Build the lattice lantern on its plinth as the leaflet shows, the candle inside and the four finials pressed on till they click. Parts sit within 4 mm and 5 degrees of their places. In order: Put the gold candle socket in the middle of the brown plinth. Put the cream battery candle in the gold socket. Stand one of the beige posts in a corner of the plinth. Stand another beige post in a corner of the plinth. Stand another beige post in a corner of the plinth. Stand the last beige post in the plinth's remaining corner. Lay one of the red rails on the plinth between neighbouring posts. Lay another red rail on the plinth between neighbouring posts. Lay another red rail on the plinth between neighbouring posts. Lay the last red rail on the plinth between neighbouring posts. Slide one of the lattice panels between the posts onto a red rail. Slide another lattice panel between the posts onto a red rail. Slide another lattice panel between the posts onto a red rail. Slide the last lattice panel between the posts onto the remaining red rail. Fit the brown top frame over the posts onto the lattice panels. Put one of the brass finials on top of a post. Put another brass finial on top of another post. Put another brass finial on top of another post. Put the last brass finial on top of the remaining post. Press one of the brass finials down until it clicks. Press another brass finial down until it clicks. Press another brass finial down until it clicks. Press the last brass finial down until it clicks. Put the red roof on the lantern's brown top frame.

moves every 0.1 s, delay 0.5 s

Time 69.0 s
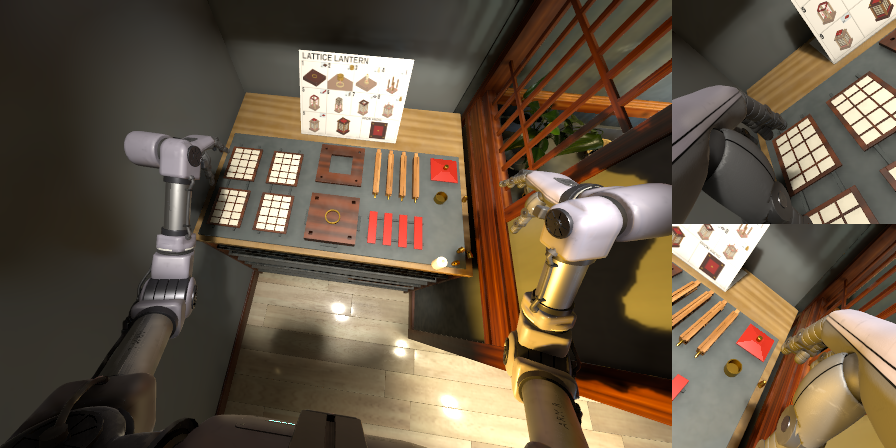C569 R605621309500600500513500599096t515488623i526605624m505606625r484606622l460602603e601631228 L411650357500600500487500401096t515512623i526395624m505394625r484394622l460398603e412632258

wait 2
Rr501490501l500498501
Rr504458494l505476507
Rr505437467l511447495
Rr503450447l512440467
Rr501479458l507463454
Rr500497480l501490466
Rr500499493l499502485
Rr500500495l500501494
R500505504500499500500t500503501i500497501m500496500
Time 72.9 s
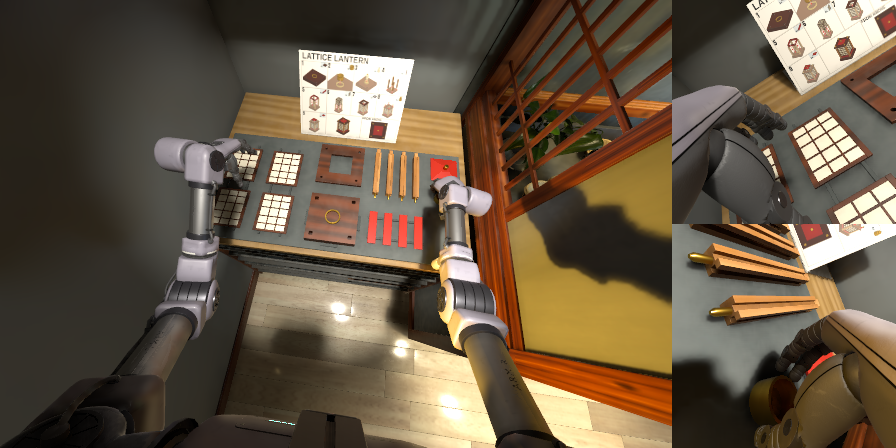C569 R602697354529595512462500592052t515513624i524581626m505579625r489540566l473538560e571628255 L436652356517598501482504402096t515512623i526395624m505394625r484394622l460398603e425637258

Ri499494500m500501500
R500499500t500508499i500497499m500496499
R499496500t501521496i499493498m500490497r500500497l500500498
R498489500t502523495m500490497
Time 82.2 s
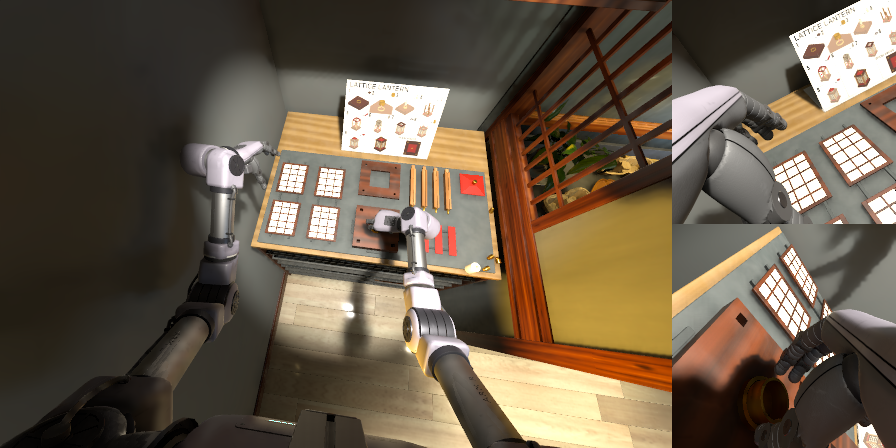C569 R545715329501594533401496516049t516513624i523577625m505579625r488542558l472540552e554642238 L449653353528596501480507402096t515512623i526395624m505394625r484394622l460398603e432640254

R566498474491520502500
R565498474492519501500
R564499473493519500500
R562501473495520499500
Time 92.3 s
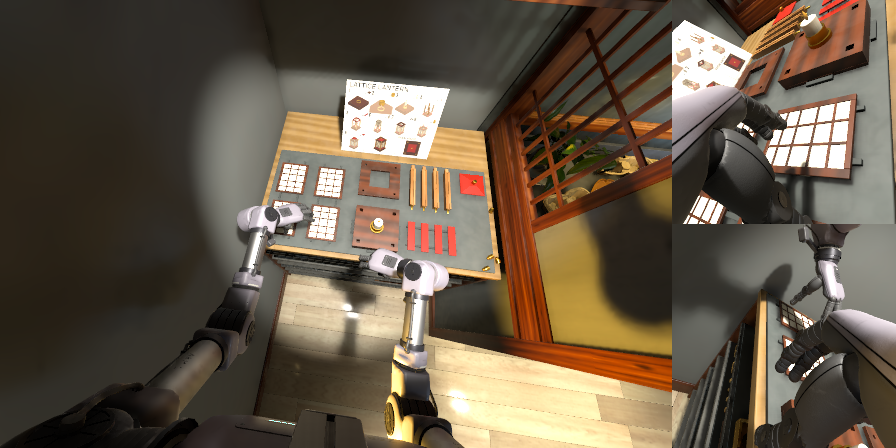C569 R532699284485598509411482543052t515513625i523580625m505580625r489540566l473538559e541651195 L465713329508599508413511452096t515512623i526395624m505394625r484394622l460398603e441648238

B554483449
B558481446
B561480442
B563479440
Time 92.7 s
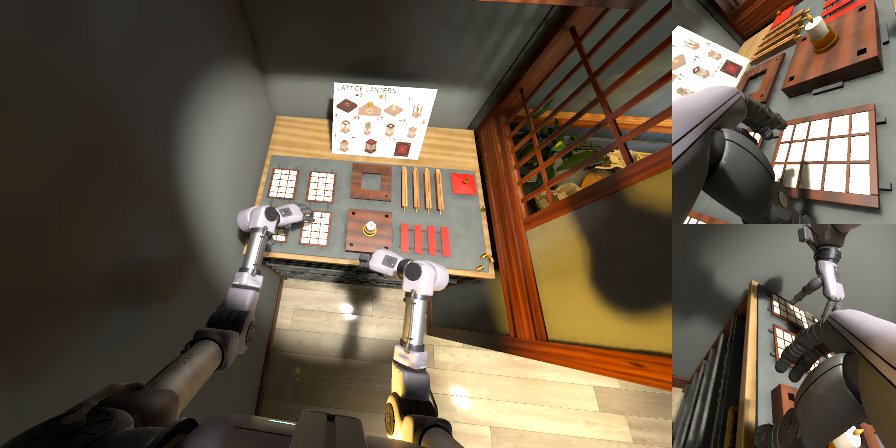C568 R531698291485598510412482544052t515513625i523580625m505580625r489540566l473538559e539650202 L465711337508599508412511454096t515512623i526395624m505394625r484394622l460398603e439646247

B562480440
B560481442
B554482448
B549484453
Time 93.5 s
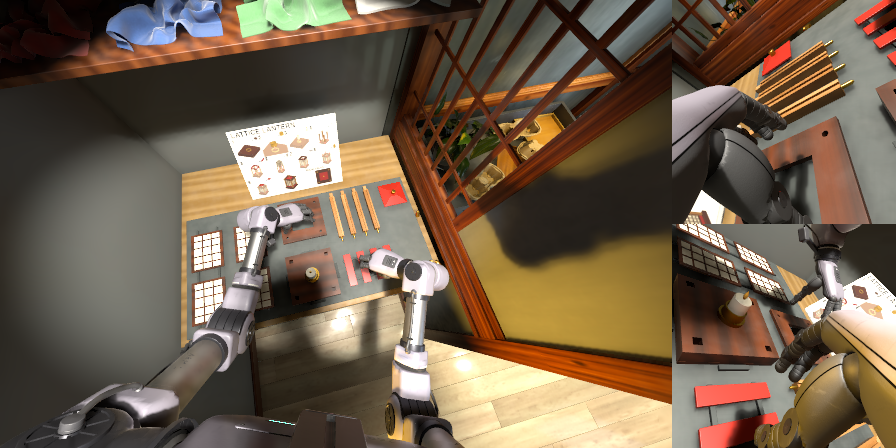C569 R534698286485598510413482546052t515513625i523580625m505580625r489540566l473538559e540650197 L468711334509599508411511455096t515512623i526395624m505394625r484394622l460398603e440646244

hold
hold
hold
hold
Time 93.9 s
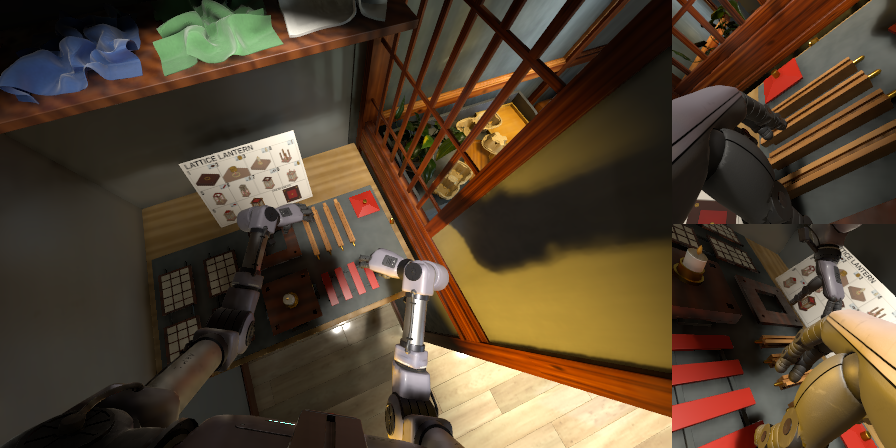C569 R532701289485598509412482544052t515513625i523580625m505580625r489540566l473538559e540653200 L465714335508599508412511453096t515512623i526395624m505394625r484394622l460398603e439649244

hold
hold
hold
hold
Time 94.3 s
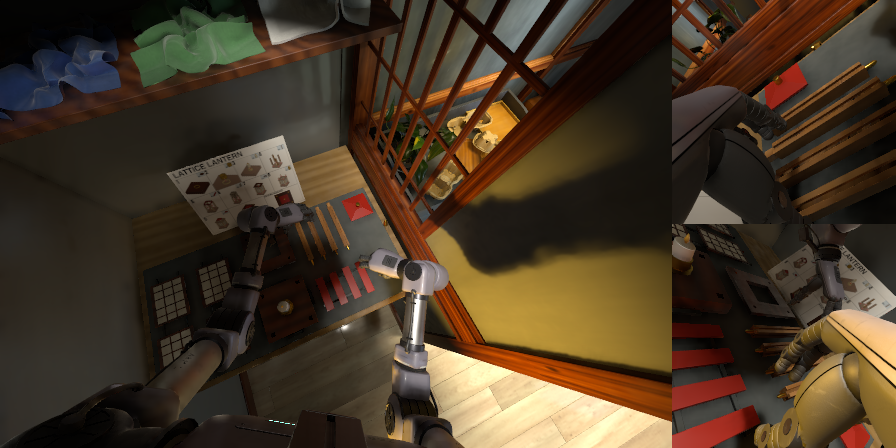C568 R535697287484598509411482542052t515513625i523580625m505580625r489540566l473538559e545649199 L467711332508599508413511452096t515512623i526395624m505394625r484394622l460398603e444645241

Lr501516501l501505502
Lr504544492l506528506
Lr505561465l512557490
Lr503546448l511557461
Lr501520458l506531454
Ll501507471
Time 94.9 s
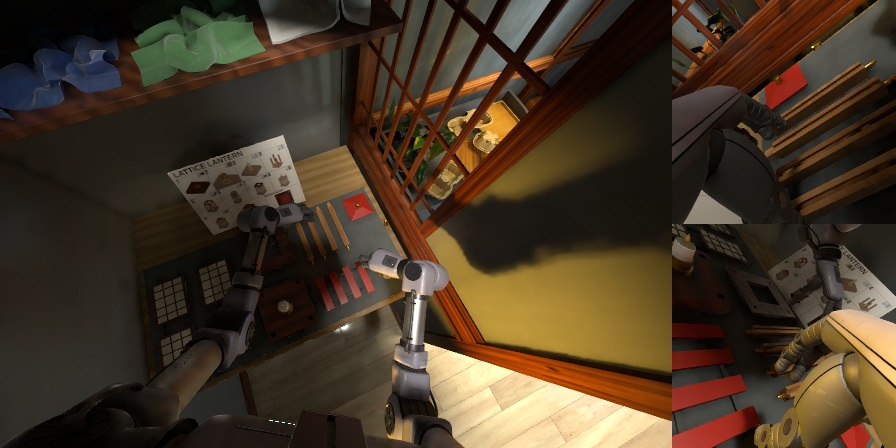C568 R535697288485598509411482542052t515513625i523580625m505580625r489540566l473538559e545649199 L467711332508599508413511452096t515512623i526395624m505394625r484394622l460398603e444646241

Lr500501493l499499489
Rt500501500i500499500m500499500 Lt500499500i500501500m500501500r500500496l500500495
R503498500499505500500t500505500i500496500m500496500 L501504497499502502500t500496501i500504501m500505500
R507496500498511500500 L501508494497504503500t500493501i499507501m500508500
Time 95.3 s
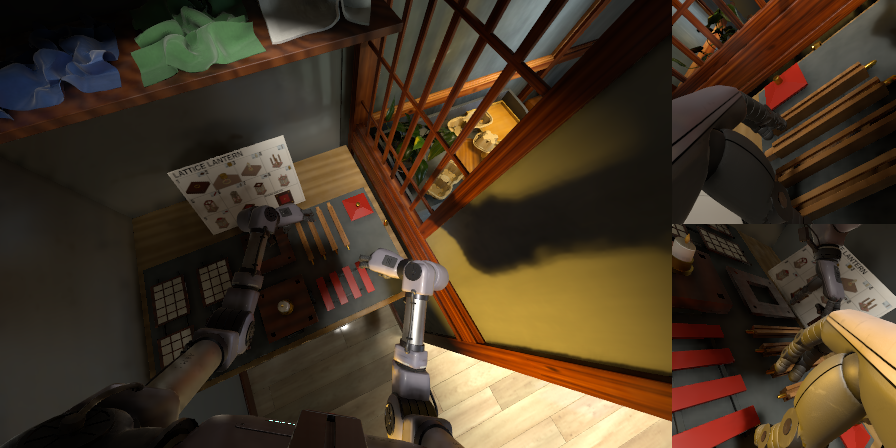C568 R535697288485598509411482542052t515513625i523580625m505580625r489540566l473538559e545649199 L467711332508599508413511452096t515512623i526395624m505394625r489457589l472456592e444646241

R513493500496519501500i500499500m500499500 L501514491495505505500t500491501i499509501m500510500
R518489501495528502500t500512498i500494499m500494499r500500498l500500499 L501518490495506506500t500489500i499510500m500510500
R522487500496534504500t499501500i500499500m500499500r500500501l500500501 L502517492496504504500t500489500i499510500m500510500
R524485499497536506500r500500501l500500501 L500512496498502502500t500489500i499510500m500511500
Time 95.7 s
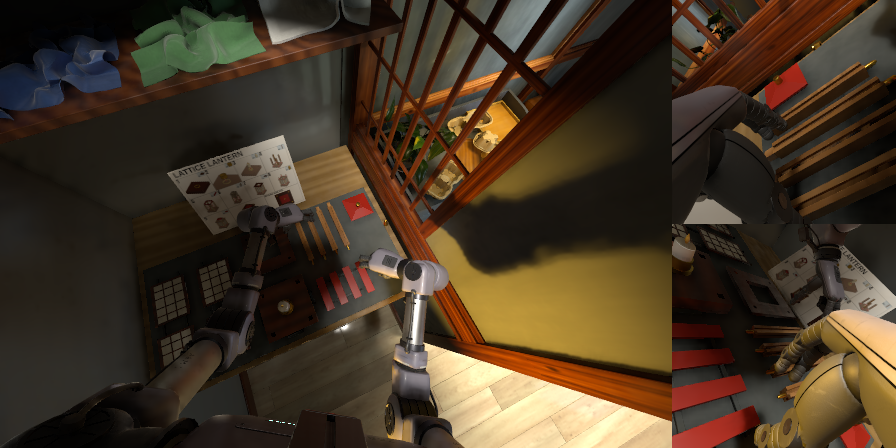C568 R535697288485598509411482543051t515513625i523579625m505579625r489540566l473538559e545649199 L467711332508599508413511452096t515511623i526396625m505394625r489460567l473463560e444646241

R525484498499537508500r500500501 L499506499t500490500i499510500m500511500
R527483497501536509500t500498500 Lt500489500i499510500m500511500
R528481496503536511500 Lt500498500i500499500m500501500
R530479495506536512500 Lt500489499i500504499m500505499r500500499l500500499
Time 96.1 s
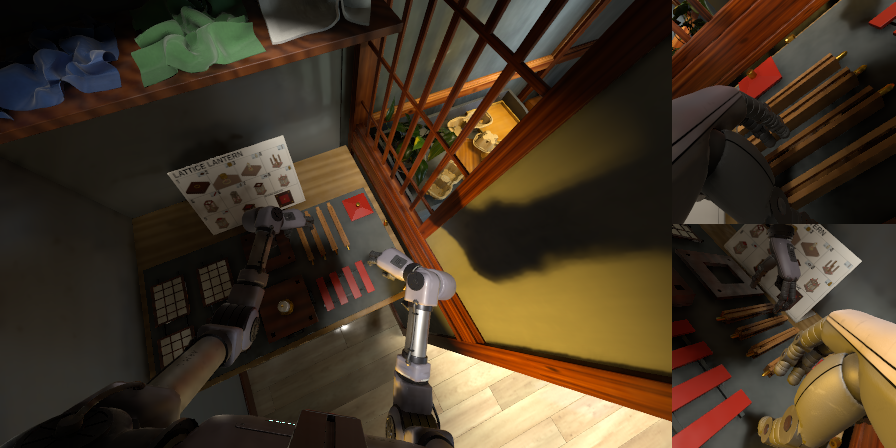C568 R542693288485599508432484572036t515523624i523574625m505574625r489540565l473538559e545649193 L468717328501600501409502459077t515499624i525408626m505407625r489460566l473463559e446645244

R531478494509535513500 Lt499500500i500503500m500502500r500499500l500499500
R532476492511534514500 Lt500497500m500505500
R533472490514531511500 Lt500496500i500502500m500502500
R535467489517529507500 Lt501482497i499508499m500507498r500500498l500500498
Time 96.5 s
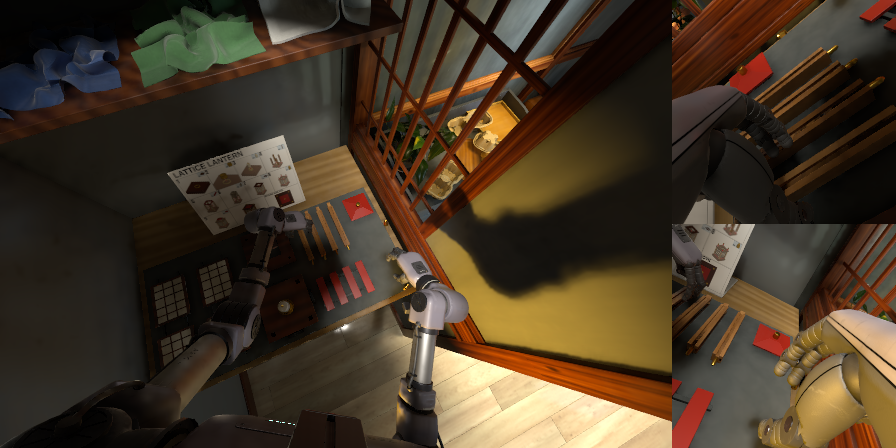C568 R551687287480597514475481595042t515519625i523575625m505575625r489540566l473538560e545647182 L467720327500600500409500459054t515488624i524419626m505419625r489460566l473463559e447644245

R529465489517522501500 Lt500500501i500502500m500501500r500501500l500501500
R521465490515515494500 Lt500505501
R513465494511510487500
R507465498507506482500 Lt500503500
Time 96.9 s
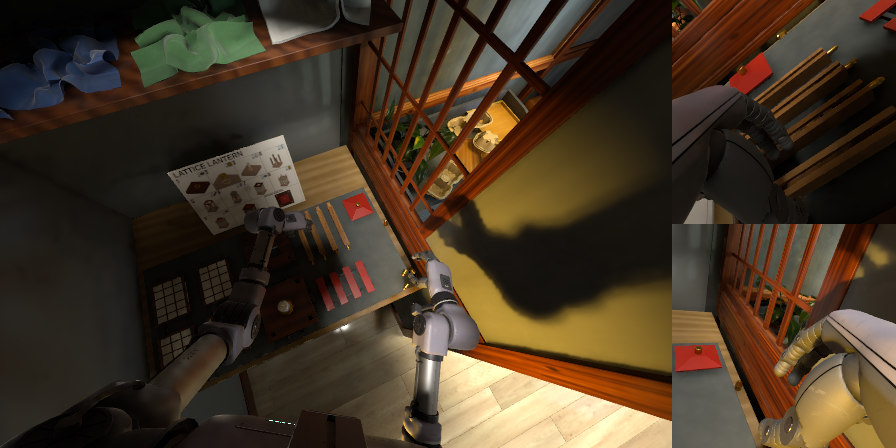C568 R565677286474589538531471591042t515518624i523575625m505575625r489540566l473538560e545643169 L467720327500600500409500459047t515484624i523422626m505423625r489460566l473462559e447644245

R502463503506505478500e499498499
R499460509505504475500e502503504 L501500500
R495457515505503472500e502507512
R491453521507503469500
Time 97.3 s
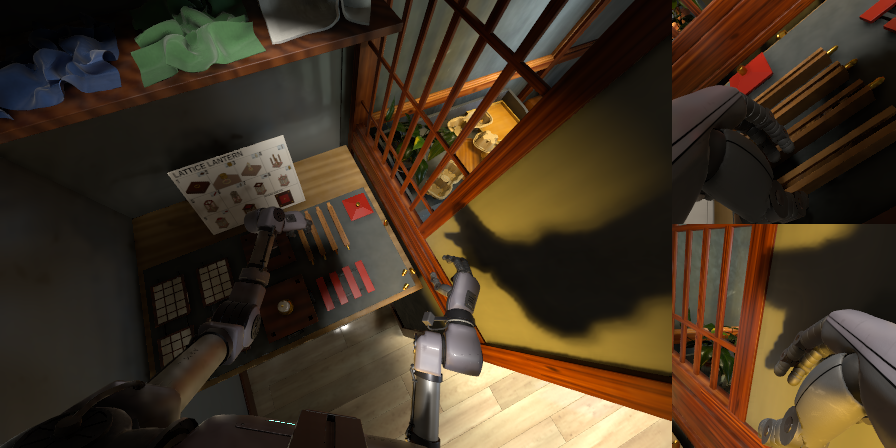C568 R579659282491575566558450564042t515518624i523575625m505575625r489540566l473538560e544638159 L467720327500600500409500459040t515480625i523425626m505425625r489460566l473463559e447644245

R488451524507503466500
R487450526508503464500
R485450528508503464500
R484451528508504464500
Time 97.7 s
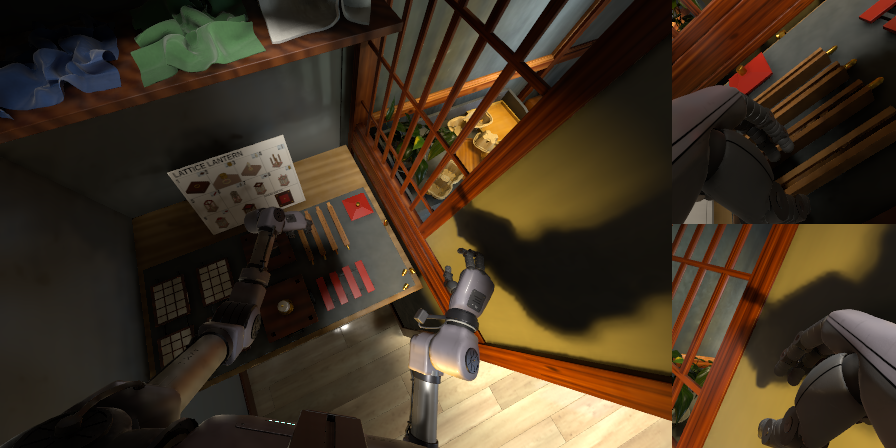C568 R581642284520567571541428556042t515518624i523575625m505575625r489540566l473538560e543638158 L468720327500600500409500459042t515482625i523425626m505425625r489460566l473463559e447644245

R482460527507503467500
R480477525502499474500
R477494523495493482500
R475513520488487490500
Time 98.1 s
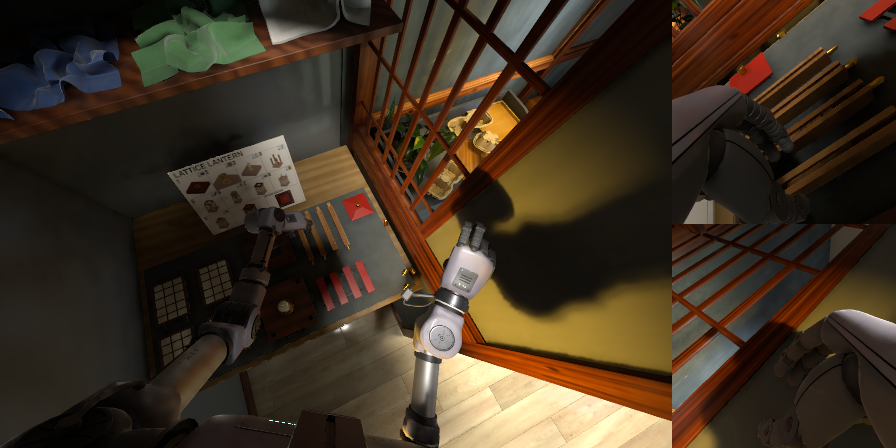C568 R577620294553540575502411546042t515518624i523575625m505575625r489540566l473538560e544643168 L467720327500600500409500459042t515482625i523425626m505425625r489460566l473463559e447644245

R473526516483484495500
R471532513481483497500
R470529509482481500500e510501502
R471523505484480505500e513502505
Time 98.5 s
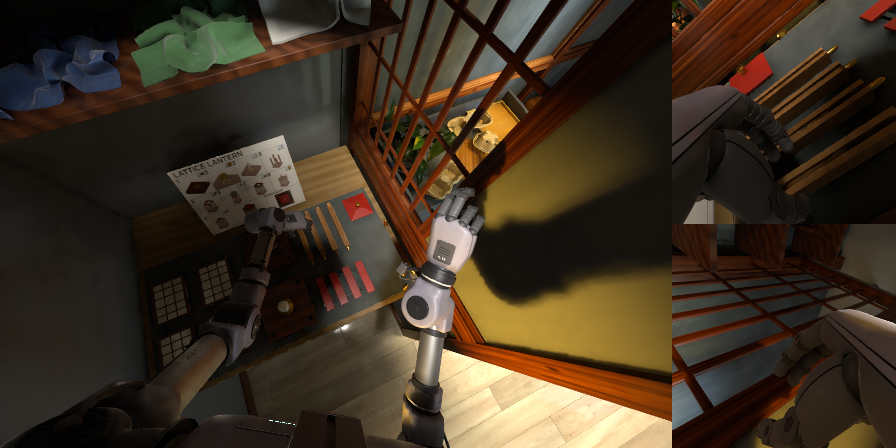C568 R568605305565509576464416541042t515518624i523575625m505575625r489540566l473538560e548648182 L468720327500600500409500459042t515482625i523425626m505425625r489460566l473463559e447644245

R471517503485480509500
R468509501485478515500
R466502500483475520500
R466499499481474522500
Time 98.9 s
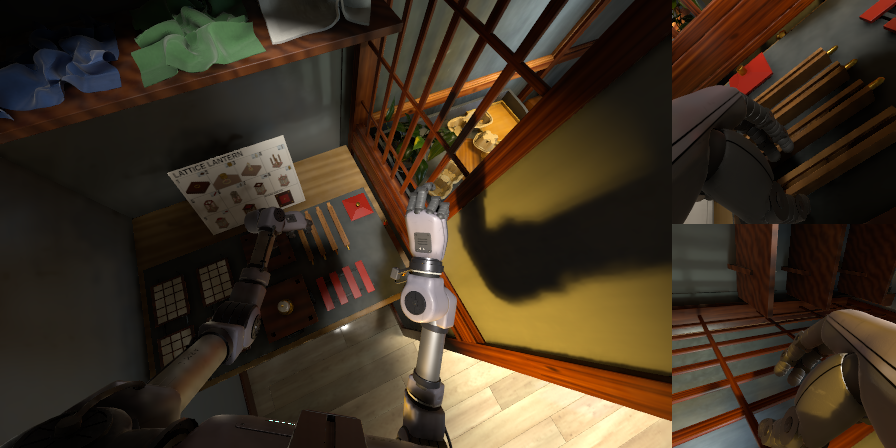C568 R556617312548524585448430549042t515518624i523575625m505575625r489540566l473538560e549648184 L467720327500600500409500459042t515482625i523425626m505425625r489460566l473463559e447644245

R468499498479476521500
R470498496478479519500
R475498495478482516500
R483498496483487512500
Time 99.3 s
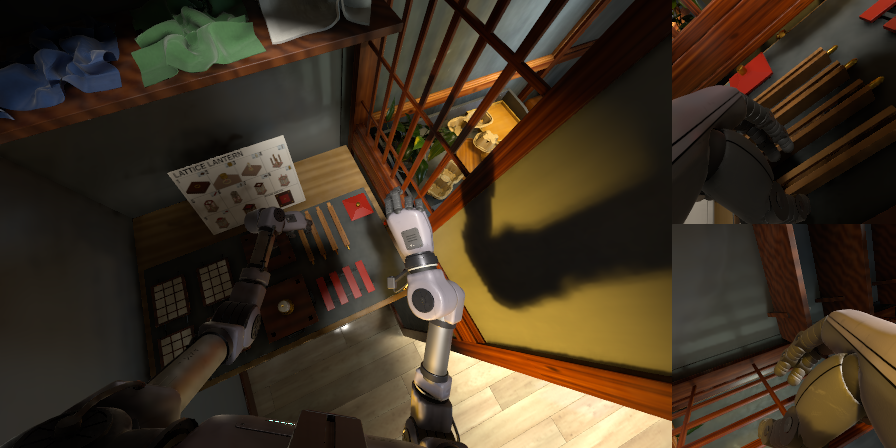C568 R541623313513549586444432548042t515518624i523575625m505575625r489540566l473538560e553649188 L467720327500600500409500459042t515482625i523425626m505425625r489460566l473463559e447644245

R490498497489491508500
hold
R499500500498499501500
hold
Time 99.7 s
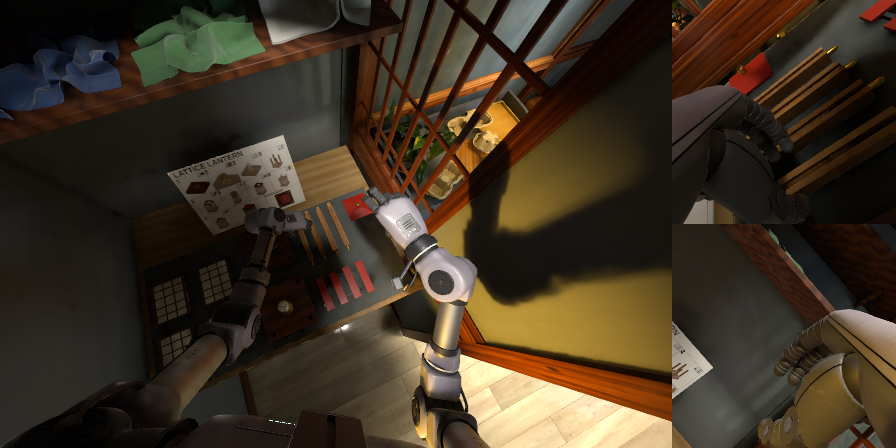C568 R526624311471571564448432551042t515518624i523575625m505575625r489540566l473538560e560650202 L468720327500600500409500459042t515482625i523425626m505425625r489460566l473463559e447644245

hold
hold
hold
R499499500
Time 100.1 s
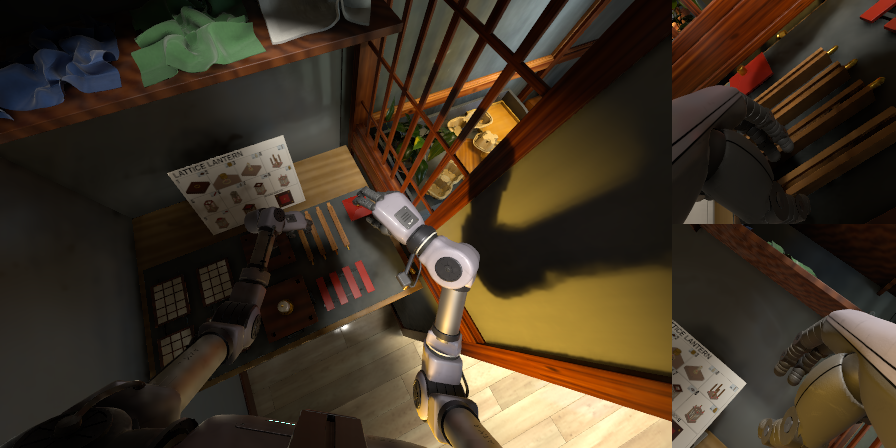C568 R521624309458576550448434555042t515518624i523575625m505575625r489540566l473538560e561649210 L468720327500600500409500459042t515482625i523425626m505425625r489460566l473463559e447644245

hold
R499500500
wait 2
L500506500t500498500i500501500
L500513501t500495500i500505500m500504500
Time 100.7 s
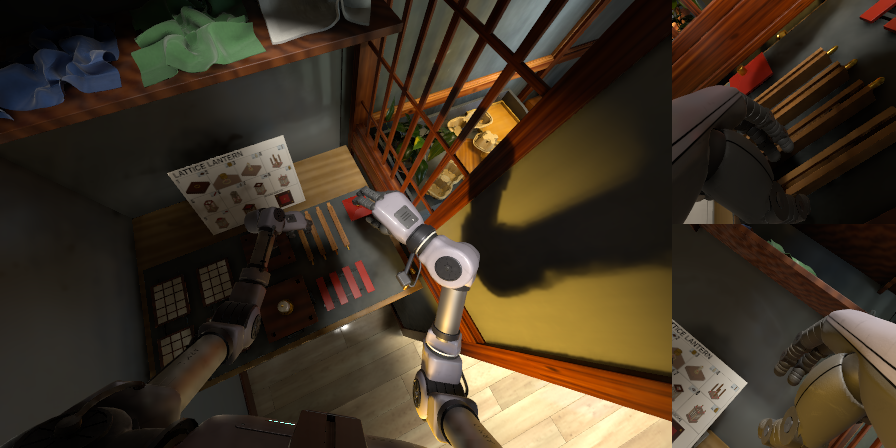C568 R521623309457576549449435556042t515518624i523575625m505575625r489540566l473538560e561649210 L468720327500600500409500459042t515482625i523425626m505425625r489460566l473463559e447644245

L500516501t500494500i499506500
L500515501t500495500i499506500m500505500
L500510501t500495500i499506500m500505500
Lt500496500i499506500m500505500
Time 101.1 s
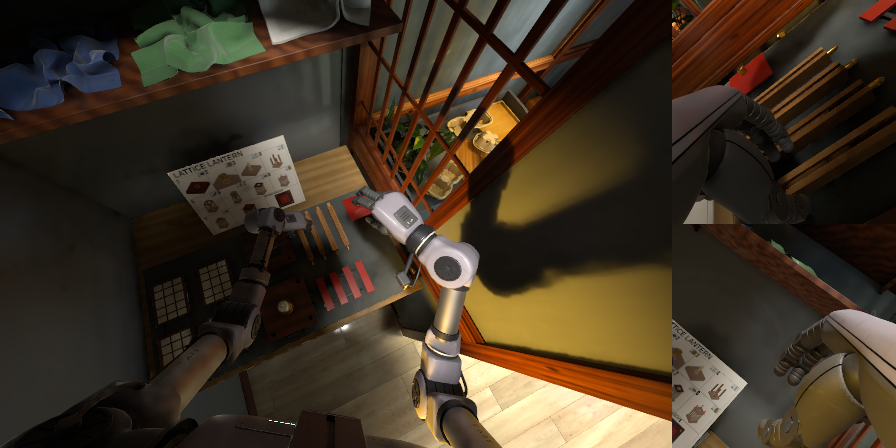C568 R521624309457576549449435556042t515518624i523575625m505575625r489540566l473538560e561649210 L468720327500600500409500459042t515482625i523425626m505425625r489460566l473463559e447644245

L500501500t500495500i499506500m500504500
Lt500495500i499507500m500505500
Lt500495500i499507500m500505501
Lt500500499i500501499m500505500
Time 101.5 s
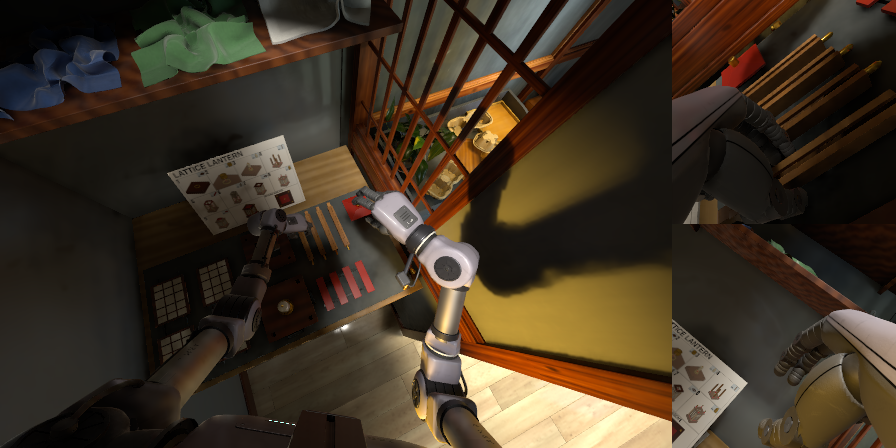C568 R521624309457576549449435556042t515518624i523575625m505575625r489540566l473538560e561649210 L468727328500600500409500459030t515475625i522431626m505430625r489460566l473463559e447643249

Lm500505500
L500499500t501491498i499508498m500503499
L500494501t502478494i499514497m500507497r500499498l500499498
L501486501t503468488i498518494m500511493r500500497l500500497
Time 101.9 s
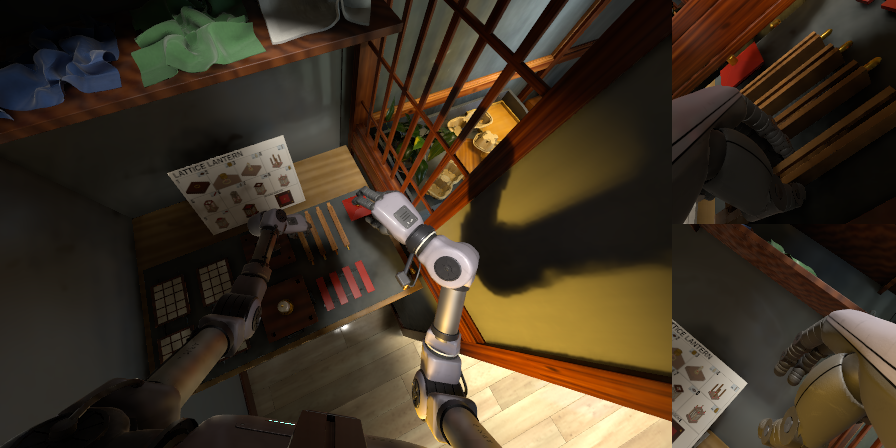C568 R521624309457576549449435556042t515518624i523575625m505575625r489540566l473538560e561649210 L468727328500600500409500459020t515471625i522437626m505436625r489460566l473463559e448642250

L506474502497499497500t504466487i498519493m500513493r500500497
L513462503493498493500r500500497l500500498
R500500500 L522453506490498489500r500500497l500500498
L531447507486498485500t505468486r500500497l500500498
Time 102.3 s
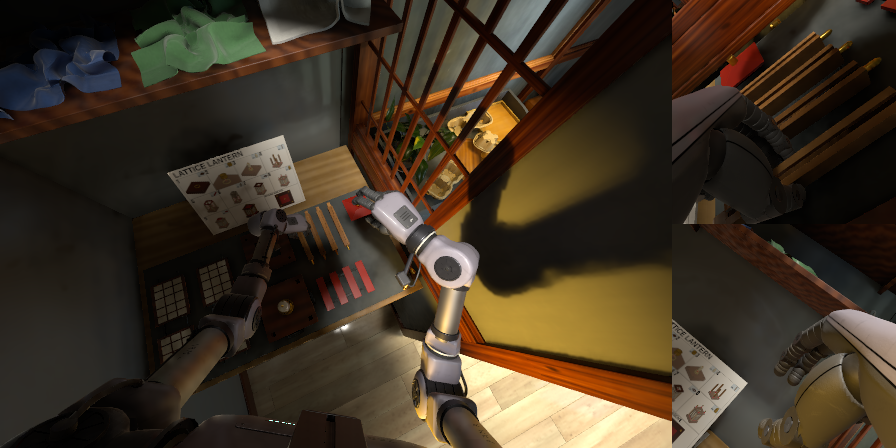C568 R521624309457576549449435556042t515518624i523575625m505575625r489540566l473538560e561649210 L468727328500600500409500459018t515472624i522439626m505439626r489460566l473463559e448642249

L535444508484499483500
L535445507484500484500r500499497l500499498
L536443506484501484500
L535444505485501485500
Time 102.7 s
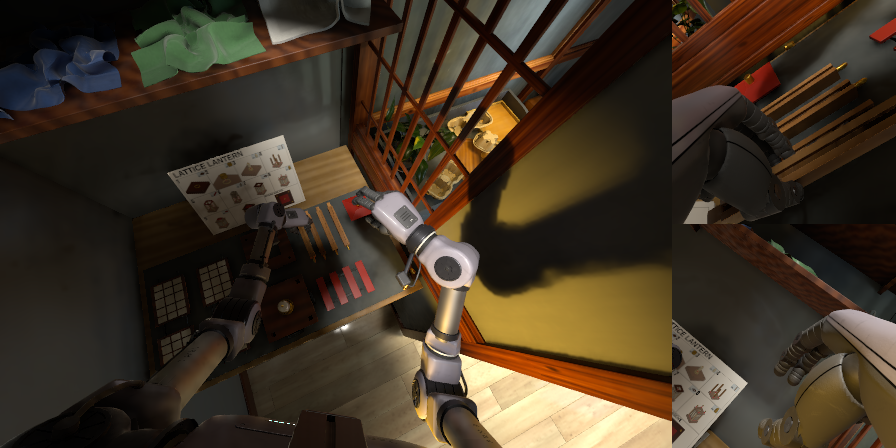C568 R521624309457576549449435556042t515518624i523575625m505575625r489540566l473538560e561649210 L471716328505600495409503458015t514470625i522440626m505439625r489460562l473463556e447643247

L535442505486502486500i498520492r500499498l500499498
L535442504486503487500
L532444503487503488500
L529449502489503489500
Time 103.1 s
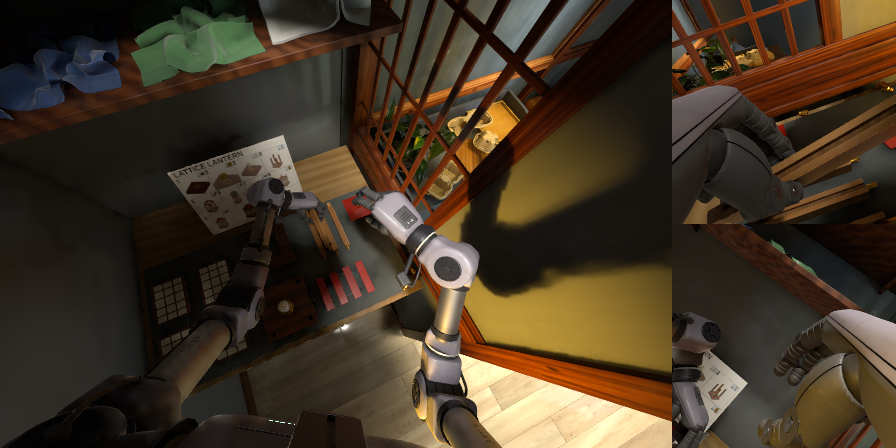C568 R521624309457576549449435556042t515518624i523575625m505575625r489540566l473538560e561649210 L488689331530591472412515454015t514469624i522440626m505439625r488459558l473462553e450640255

L522462501493503492500t506468487r500499500l500499499
L514475501495502495500
L507487500497501497500
hold
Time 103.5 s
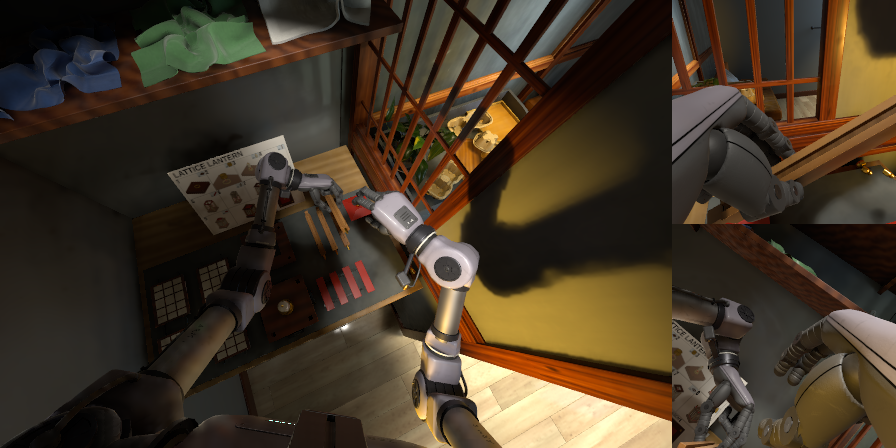C568 R521624309457576549449435556042t515518624i523575625m505575625r489540566l473538560e561649210 L504663332546576454415523453015t514469624i522440626m505439625r488458556l472461551e454634264

hold
hold
hold
hold
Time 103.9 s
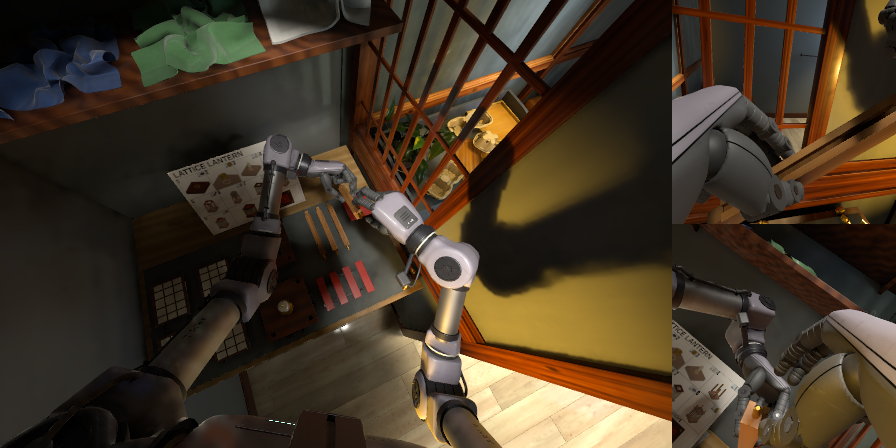C568 R521624309457576549449435556042t515518624i523575625m505575625r489540566l473538560e561649210 L512648332551566445416527454015t515469624i522440626m505439625r488457556l472460550e458629269

R498504501501499500500t500504500i500497500m500497500
R497509503503498501500t500505500i500495500m500495500
R495515505504497501500t500505500
R494518506505497501500t500505500i500495500m500495500
R495515505504498501500t500504500i500496500m500495500
R497509503t500504500i500495500m500495500
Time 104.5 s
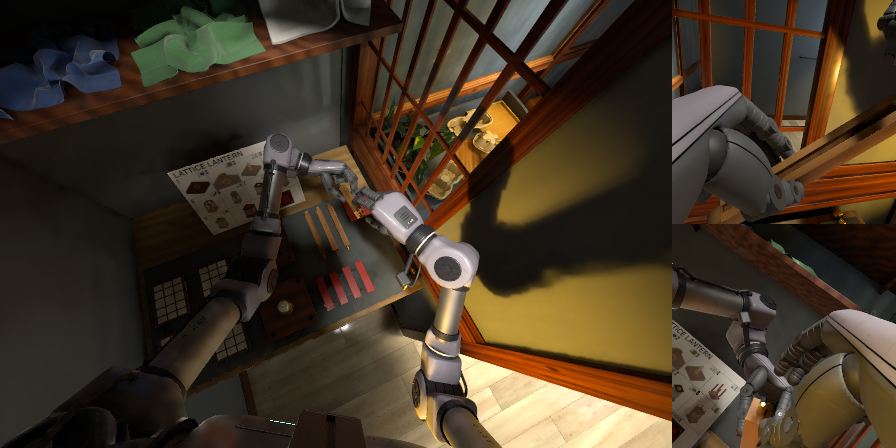C568 R521624309457576549449435556042t515518624i523575625m505575625r489540566l473538560e561649210 L512648332552565445416528454015t515469624i522440626m505439625r488457556l472460550e458629269

R499504502501500500500t500504500i500495500m500495500
Rt500504500i500495500m500495500
Rt500505500i500495500m500495500
Rt500499500i500495500m500498500
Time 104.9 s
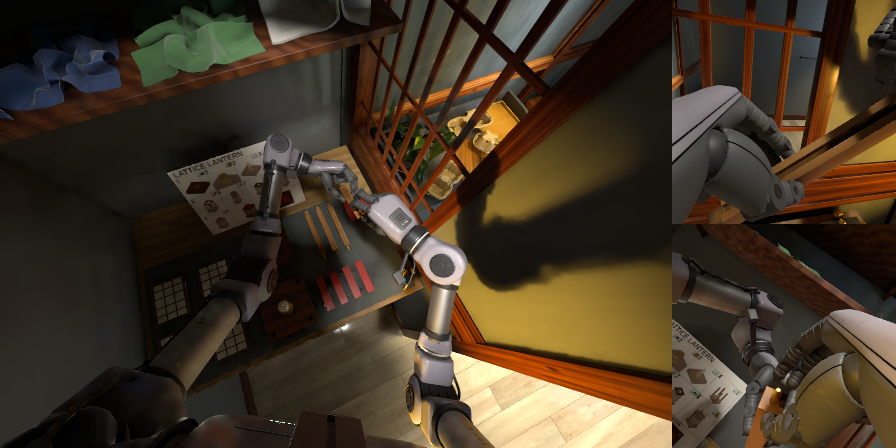C568 R519629311454572552447431550031t515524624i523570625m505570625r489540566l473538560e556650207 L512648332552565445416528454015t515469624i522440626m505439625r488457556l472460550e458629269

Rt501506498i500498499m500498499
Rt502518494i499493497m500493496r500500498l500500498
Rt503530489i499489495m500488494r500500497
Rt503531488i499486495m500486494r500500497l500500497
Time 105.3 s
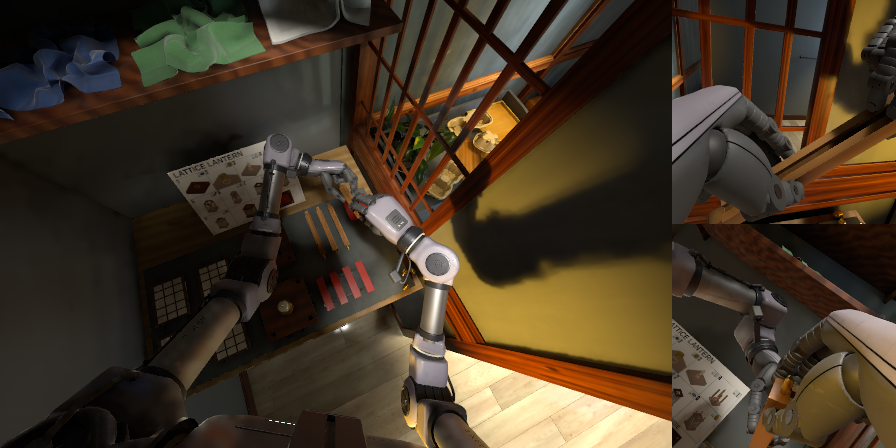C568 R518632312454571553447430548021t515528625i522564625m505564625r489540566l473538560e554650206 L512648332552565445416528454015t515469624i522440626m505439625r488457556l472460550e458629269

Ri499486495m500486494r500500497
Rt504529488r500500497l500500498
Ri499485495r500500497l500500498 Lt504475491i499515494m500510496
R500499500r500500497l500500498 Lt501491498i500505499m500503499
